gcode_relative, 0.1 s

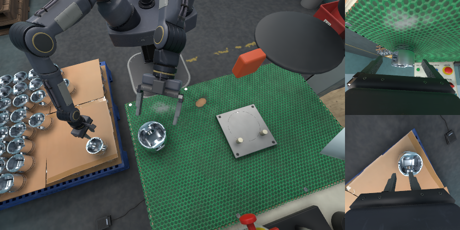R 463 -517 425, 12 -7 -99, 86 -50 14, 34. L 653 -124 834, 64 -42 -64, 54 84 0, 110. Camera 848 -126 1279, -38 10 -92, 30 95 -2

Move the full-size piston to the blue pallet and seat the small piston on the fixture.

T1 G91 G1 X-0.1 Y0.3 Z11.4
T2 G91 G1 X12.3 Y-6.8 Z-5.8
